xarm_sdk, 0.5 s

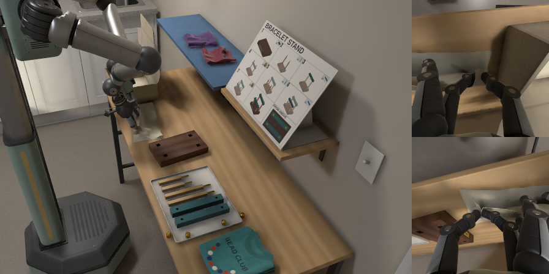R 363 -74 66, 35 -1 -94, 14 99 4, 0, tips 0 -8 144, 23 78 145, 0 9 146, -23 77 145. L 404 141 67, 30 14 -94, 13 97 19, 0, tips 0 10 146, 23 -87 142, 0 -8 148, -23 -88 141. Base. Camera 76 -1490 1113, 33 72 -61, 92 -39 3
right.set_servo_cartesian([363.3, -73.5, 66.2, 177.3, 20.1, 171.3])
right.set_gripper_position(0)
right.move_thumb(0.0, -8.0, 144.1)
right.move_index(23.0, 78.3, 145.3)
right.move_middle(0.0, 8.6, 146.1)
right.move_ring(-23.0, 77.3, 144.8)
left.set_servo_cartesian([404.2, 141.3, 66.9, 168.7, 15.6, 169.2])
left.set_gripper_position(0)
left.move_thumb(0.0, 9.8, 145.9)
left.move_index(23.0, -86.6, 141.6)
left.move_middle(0.0, -7.6, 148.2)
left.move_ring(-23.0, -87.8, 140.9)
base.move(0.0, 0.0, 0.0)

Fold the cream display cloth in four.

right.set_servo_cartesian([351.3, -75.0, 46.7, 179.6, 18.1, 171.7])
right.move_thumb(0.0, 5.6, 137.2)
right.move_index(23.0, 77.7, 145.1)
right.move_middle(0.0, -14.2, 134.2)
right.move_ring(-23.0, 78.1, 144.9)
left.set_servo_cartesian([392.2, 142.2, 51.7, 170.2, 11.0, 172.1])
left.move_thumb(0.0, -9.8, 136.2)
left.move_index(23.0, -88.6, 140.0)
left.move_middle(0.0, 20.5, 132.3)
left.move_ring(-23.0, -88.6, 140.0)
